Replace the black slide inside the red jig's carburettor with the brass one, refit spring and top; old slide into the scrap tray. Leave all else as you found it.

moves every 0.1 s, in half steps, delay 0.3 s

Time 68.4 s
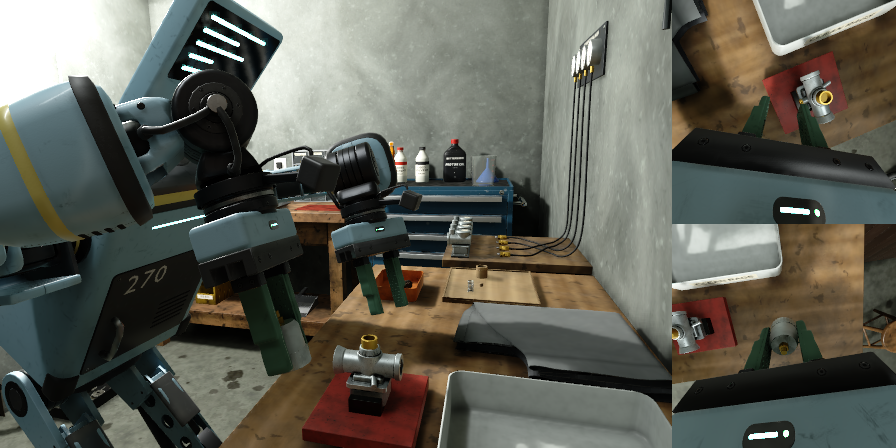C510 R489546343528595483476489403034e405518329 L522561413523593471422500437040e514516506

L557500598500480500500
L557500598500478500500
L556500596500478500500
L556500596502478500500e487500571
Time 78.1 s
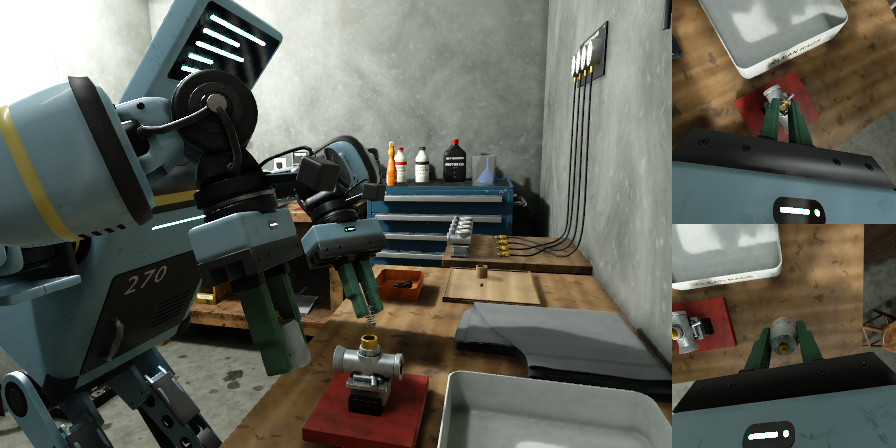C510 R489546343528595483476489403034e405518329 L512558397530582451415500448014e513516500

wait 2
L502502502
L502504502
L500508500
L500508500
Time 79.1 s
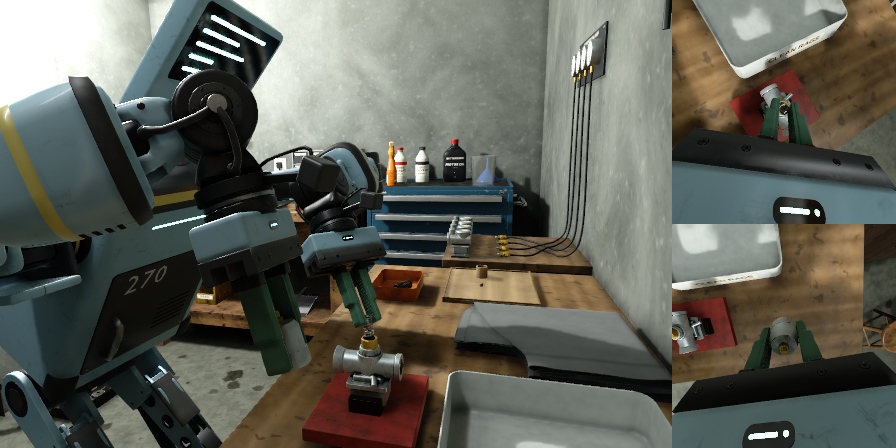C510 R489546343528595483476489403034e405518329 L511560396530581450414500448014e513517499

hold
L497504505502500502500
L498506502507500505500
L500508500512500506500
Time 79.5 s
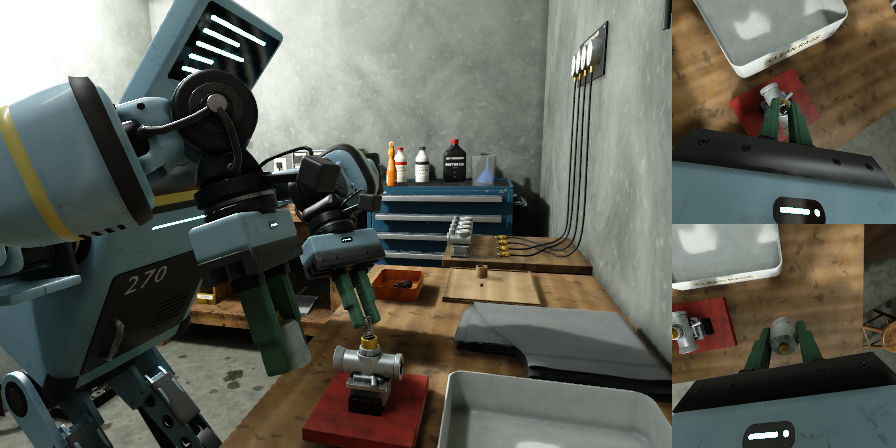C510 R489546343527595483476489403034e405518329 L511561397531581450414500448014e513518500

L500508498514500507500
L500508498514500509500
L502506498515500511500
L502506498514500509500
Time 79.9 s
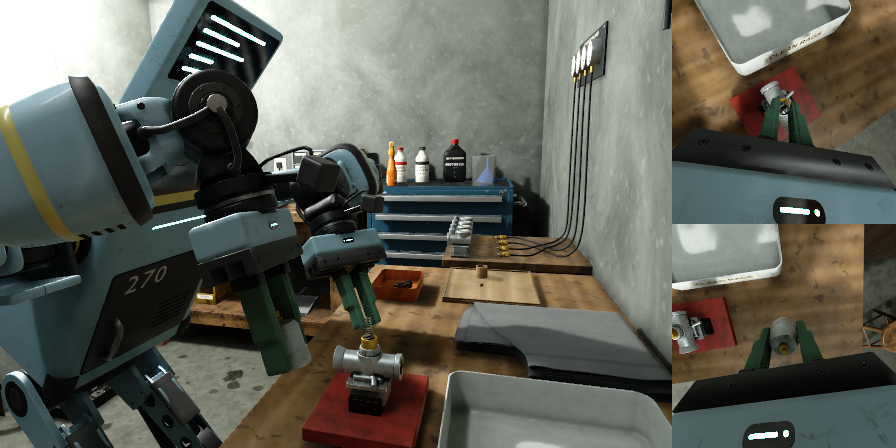C510 R489546343527595483476489403034e405518329 L511561397529583453414500448014e513518498

L500506500514500507500
L500504500512500506500
L500504500510500506500
hold
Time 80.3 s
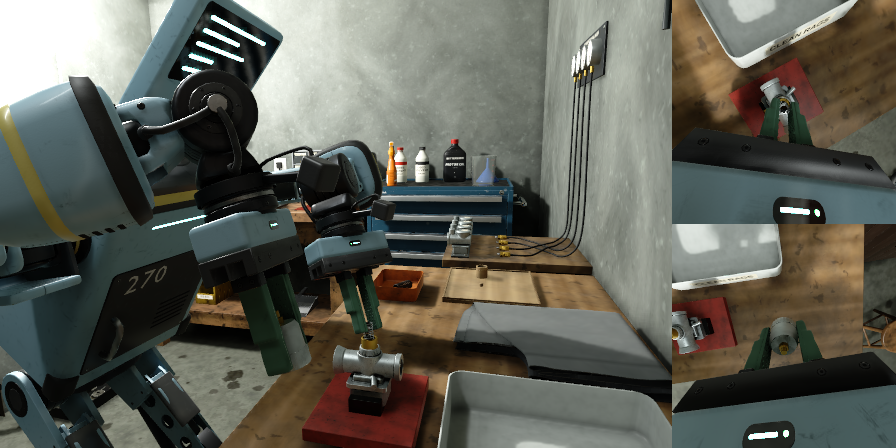C510 R489546343527595483476489403034e405518329 L511563396523590462415500448014e511517493

L500502500502500502500
L500502500502500502500
hold
hold
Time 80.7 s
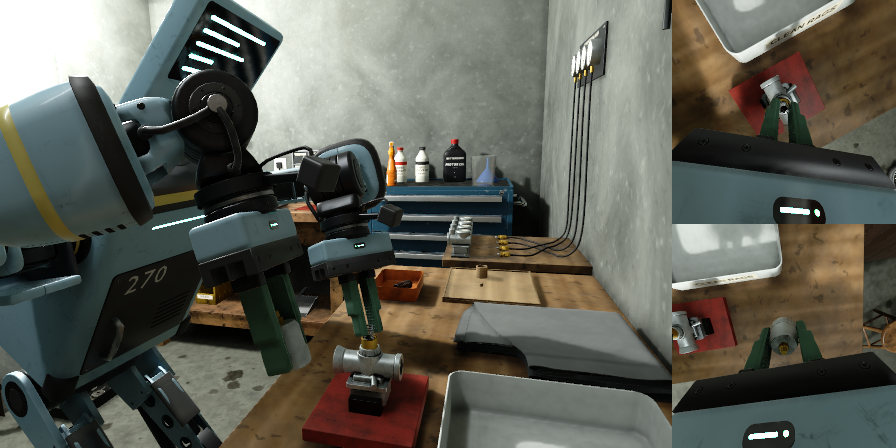C510 R489546343527595483476489403034e405518329 L511564396519593468415500448014e509517490

L500500500500500500519
hold
hold
hold
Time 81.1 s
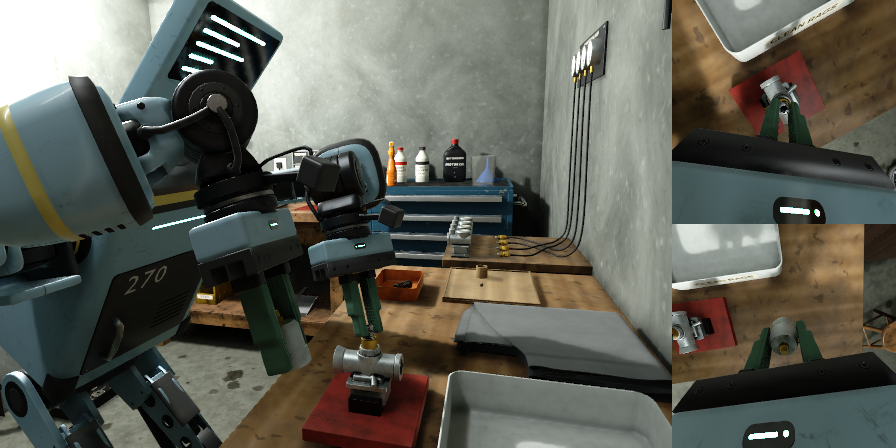C510 R489546343528595483476489403034e405518329 L511564396519593469415500448014e509517490

hold
L500492500
L503482503
L508470517500496500500
R501500506500498500500 L516464533500492500500
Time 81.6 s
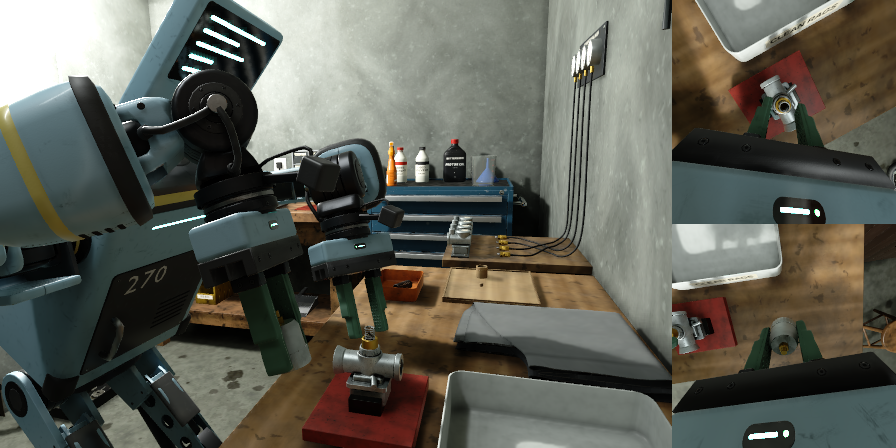C510 R489546343528595483476489403034e405518329 L511564396519593469414500448033e509517490

R509504523501494504500 L528464559500488500500e515474550
R518508543502486508500 L536468580502484502500e518472572
R527512568503478512500 L542470595502480502500e518478582
R534516587503472516500 L543472599502478502500
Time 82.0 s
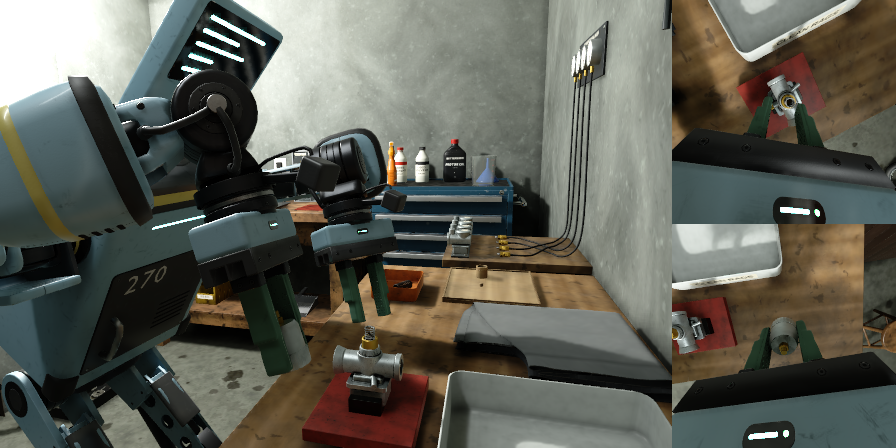C510 R489546343528595483477489403034e405518329 L513558400520593470416500446033e510514493

R536516598504468518500 L545470599502480502500
R537518602504468518500e579492542 L545472599502480502500
R539518602506468517500e578494548 L545472599502478502500
R539518600506468517500e582500553 L543472599502478502500
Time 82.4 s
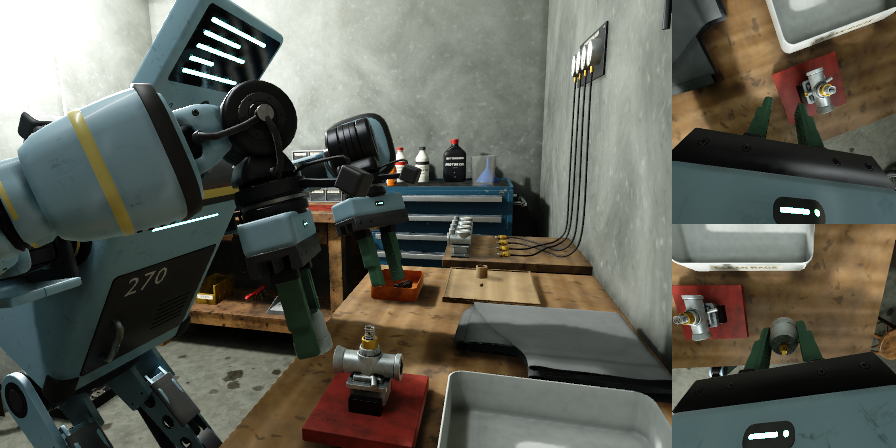C510 R495548357522597488492490401034e416518333 L522551419523594474425500434033e514509510

R538520598506468517500e579502558 L541476593502480502500
R535518593503470516500e571498562 L538476586502482500500
R527520576503474512500 L529482565502486500500
R520520553502482510500 L517488541500492500500
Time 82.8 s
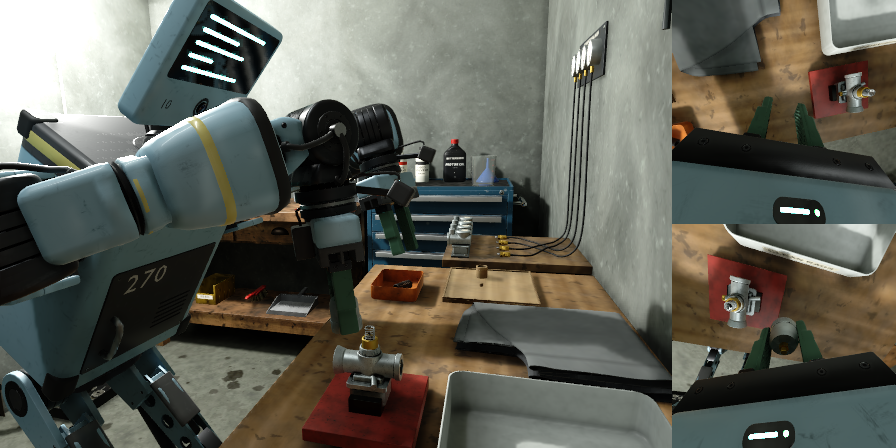C510 R503553379510599496518494402034e433517343 L531545440526594478436500423033e515507528

R512518526503490505500 L508494519500496502500
R504512509
R500506502
R500502500
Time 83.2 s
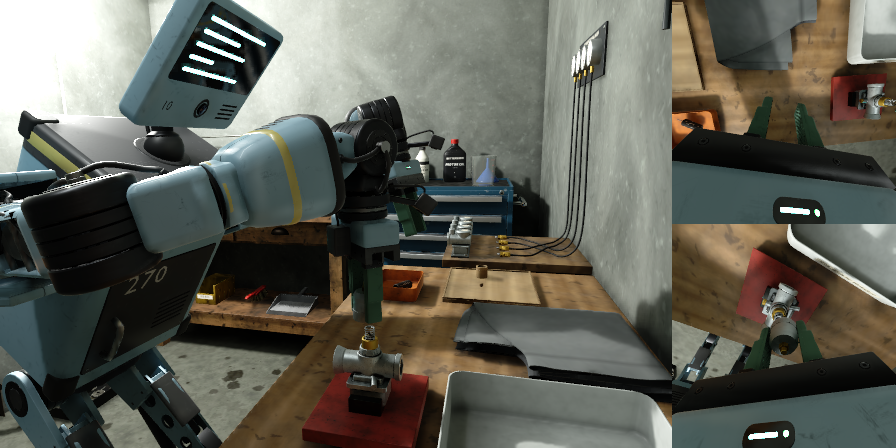C510 R509557395500600499537499407034e446518355 L538541455527594481444500417033e513507540

hold
hold
R500502498
R500508498 L500500500
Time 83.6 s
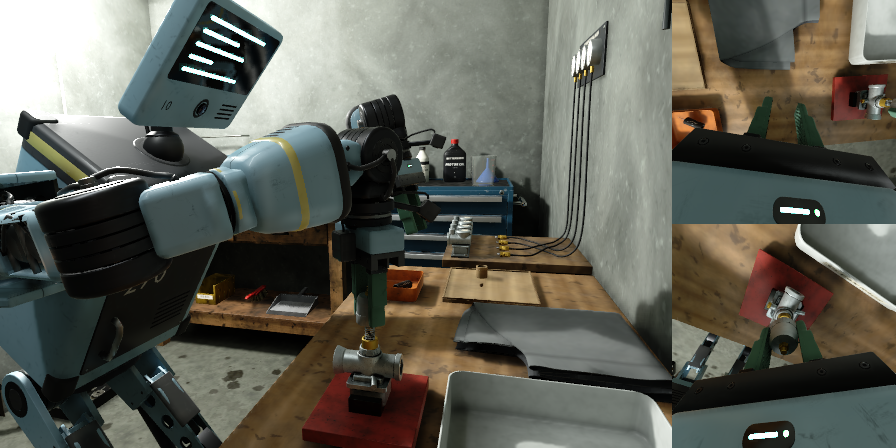C510 R510559397500600500538500407034e447519356 L538541456527595482445500417033e513507540

R500512500
R500512502
R500510500
R498510500
R498510500
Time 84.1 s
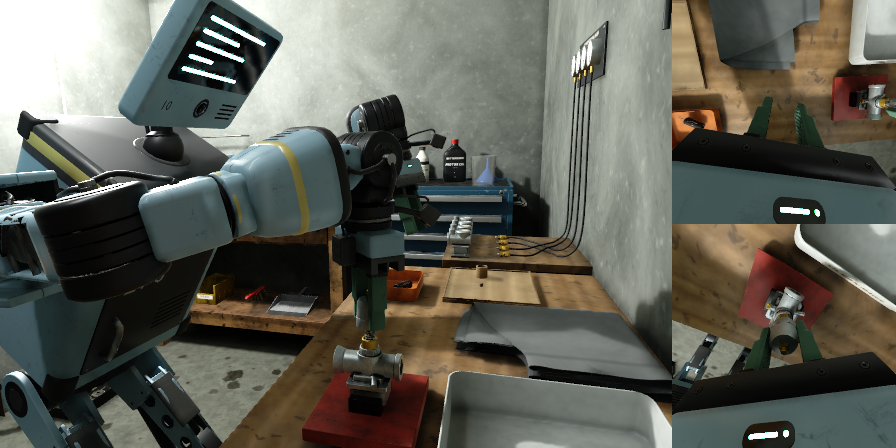C510 R510560396500600500538500407034e446520355 L538541456527595482445500417033e513507540

R500512500
R502512500
R500512500
R500510500
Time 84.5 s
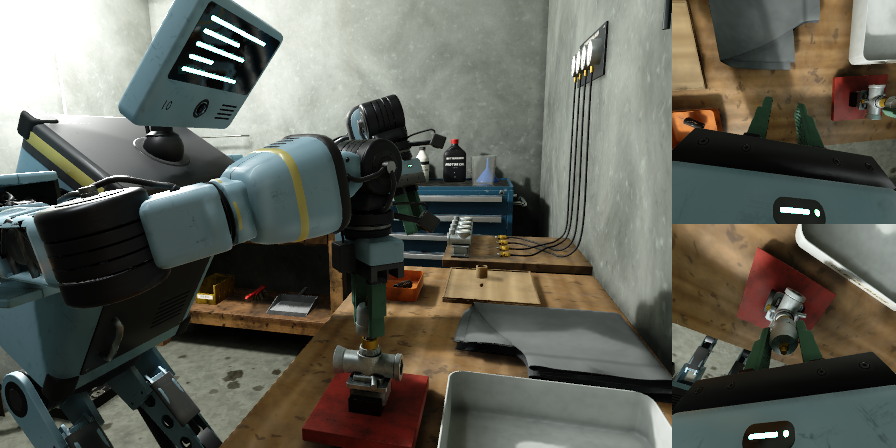C510 R510562397500600500538500407034e446521355 L538541456527595482445500417033e513507540

R500510500
R500510500
R500512500
R500512500
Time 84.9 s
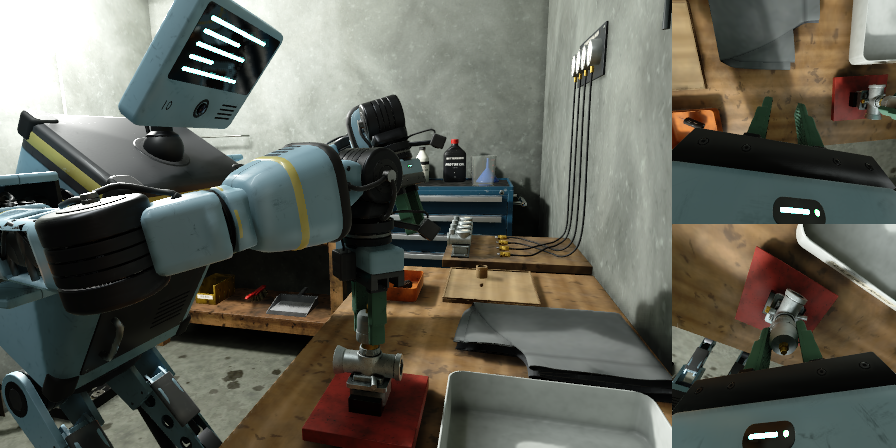C510 R510565397500600500538500407034e446522355 L538541456527595482445500417033e513507540

R500512500
R500512500
R500500500
hold
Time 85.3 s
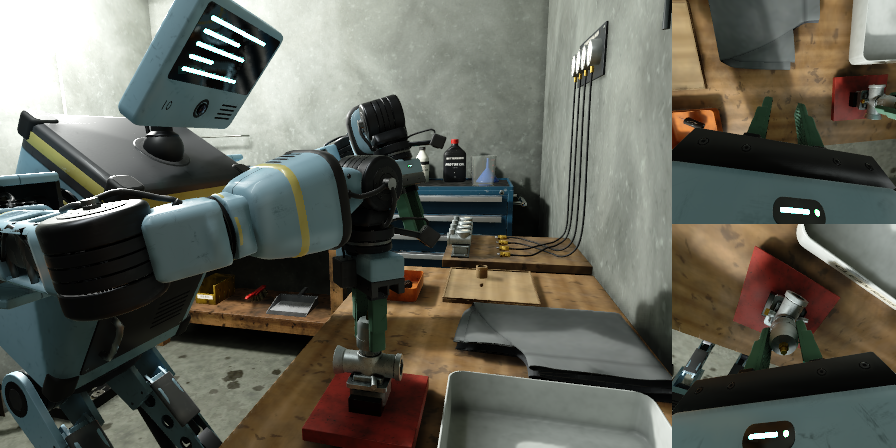C510 R510567397500600500538500407034e446524355 L538541456527595482445500417033e513507540

hold
hold
hold
hold
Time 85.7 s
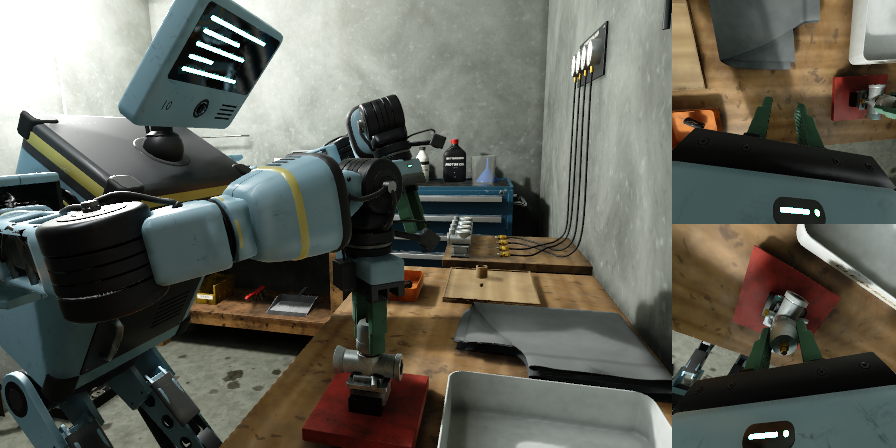C510 R510568396500600500538500407034e446524355 L538541456527595482445500417033e513507540

R500500500500546500500
R500500500500592500500
R500502500500610498500e502496502
R500502500498612498500
R500502500500612500500
R500502500500610500500e498498498
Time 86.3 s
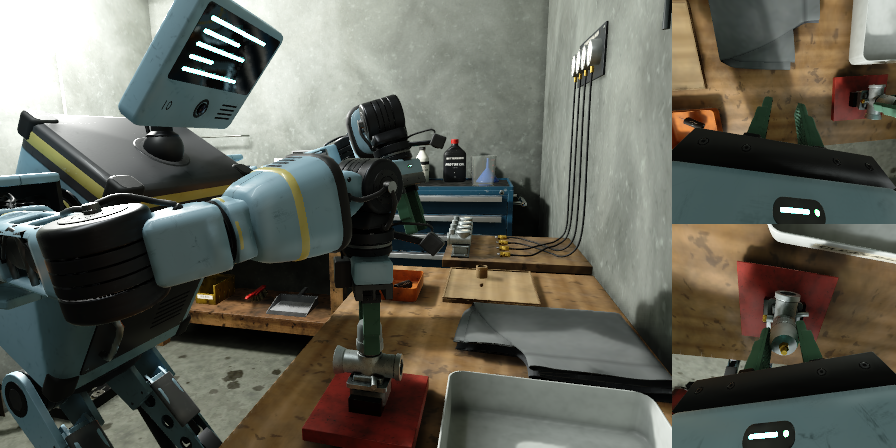C510 R510568397500600500495500400034e446525355 L538541456527595482445500417033e513507540

R500502498500612500500
R500502498500612500500
R500502498500612500500e502496502
R500502498500610498500
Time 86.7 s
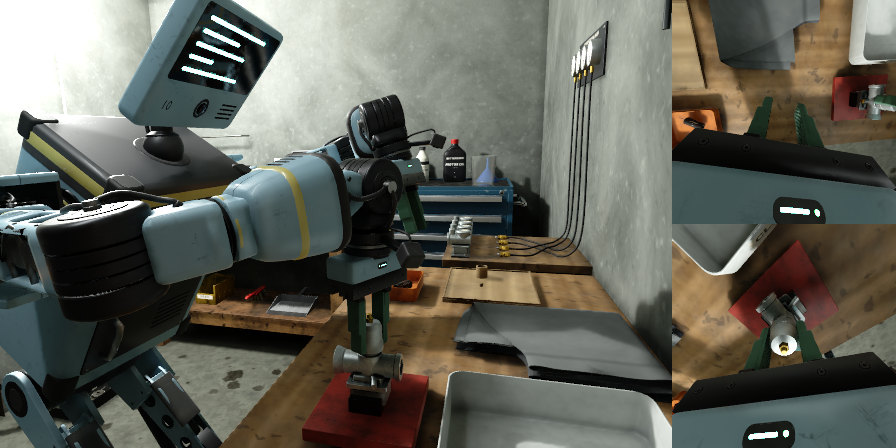C510 R510568397500600500423500436034e446524355 L538541456527595482445500417033e513507540

R500502498500612498500
R500500498500612500500e502498502
R500500498500612500500
R500500498500610498500
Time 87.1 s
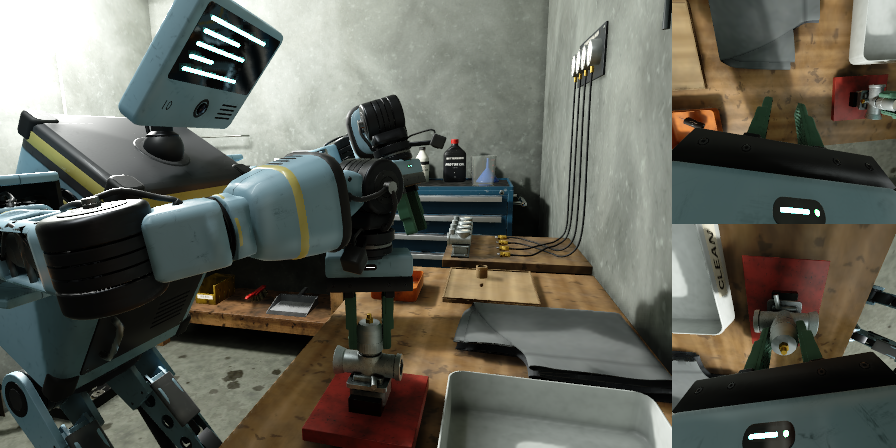C510 R510568397500600501401500513034e446523355 L538541456527595482445500417033e513507540

R500500498500610498500e500494500
R500500498500612498500
R500500498500612500500
R500500498498612500500e498496498
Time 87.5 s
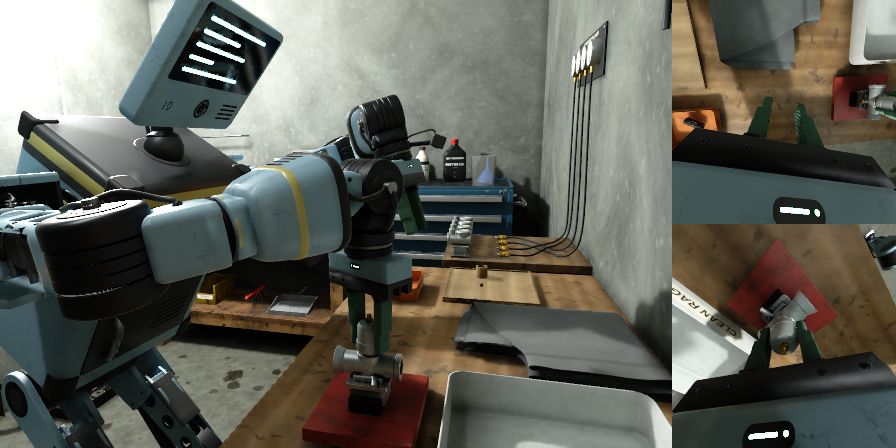C510 R510568397500600501443499582034e446524354 L538541456527595482445500417033e513507540

R500500500498612500500
R500500500500612500500
R500500500500610498500e498494498
R500500500498610498500
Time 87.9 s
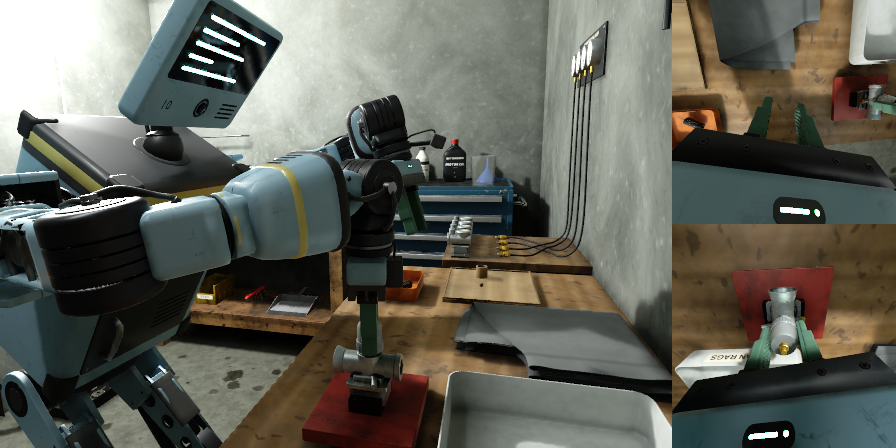C510 R510568397500600501522499597034e446523354 L538541456527595482445500417033e513507540

R500500500500612498500
R500500500500612498500e498494498
R500500500500612498500
R500500500500604498500
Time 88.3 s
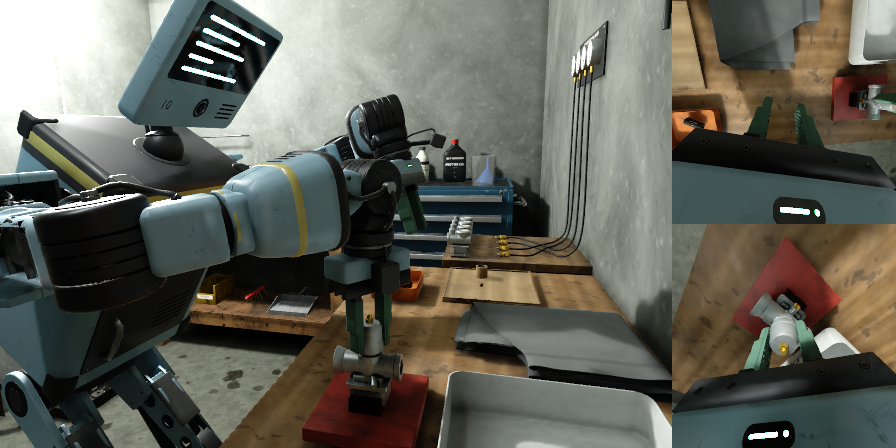C510 R510568396500600500587500549034e446522354 L538541456527595482445500417033e513507540

R500500500500564498500
R500500500500524498500
hold
hold
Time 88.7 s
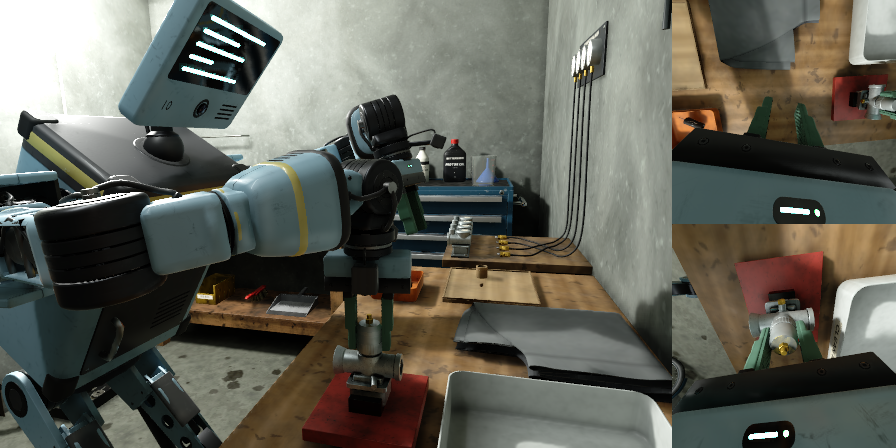C510 R510568396500600500597500475034e446521355 L538541456527595482445500417033e513507540

R500500500500500498510
R500500500500500498508
hold
hold
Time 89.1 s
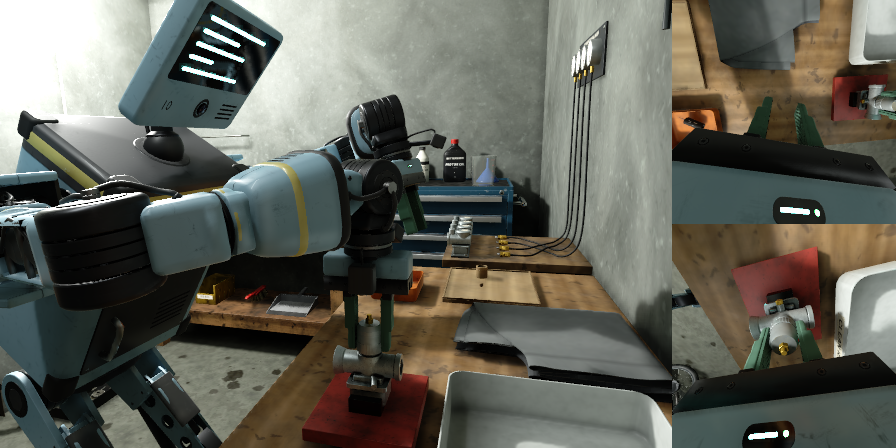C510 R510568396500600500596500470034e446522355 L538541456527595482445500417033e513507540

R500500500500492500500
R500500500500456500500e500496500
R500502500500418502500
R500500500500400502500
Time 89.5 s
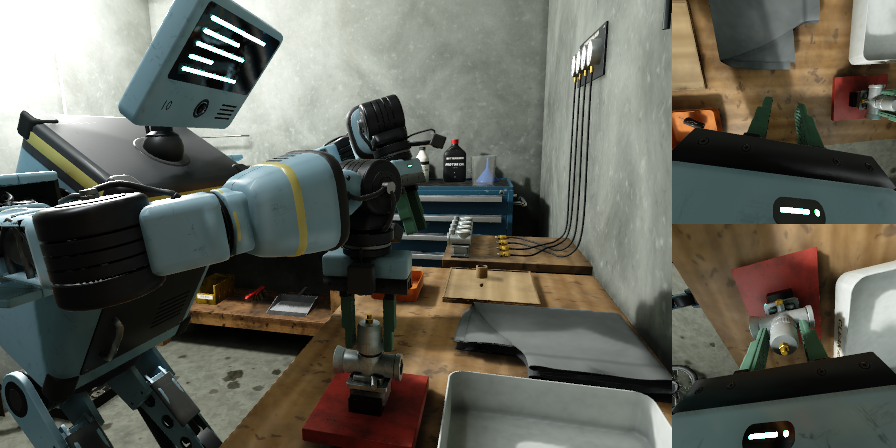C510 R510568396500600500596499471042e446522354 L538541456527595482445500417033e513507540

R500500500500396500500e502502502
R500500500500394500500
R500500500500394500500
R500502500500396502500e502500502
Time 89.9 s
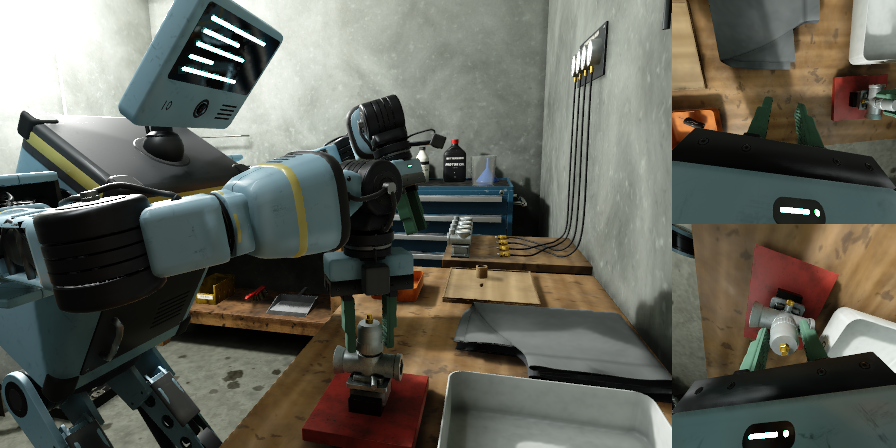C510 R510568396500600500595500530042e446522354 L538541456527595482445500417033e513507540

R500500500500396502500
R500498500500394500500
R500498500500394500500
R500502500498396500500e500500500
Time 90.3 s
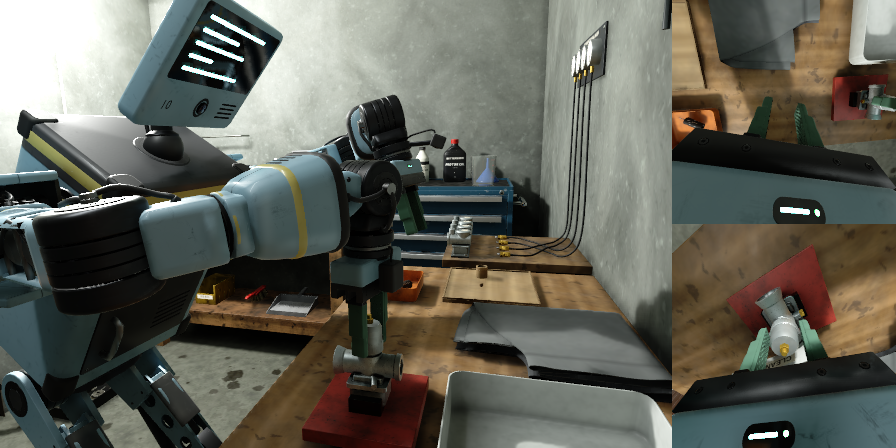C510 R510569396500600500546500589042e446522354 L538541456527595482445500417033e513507540

R500500500500396500500
R500498500500394500500
R500500500500394500500e500500500
R500502500498396502500
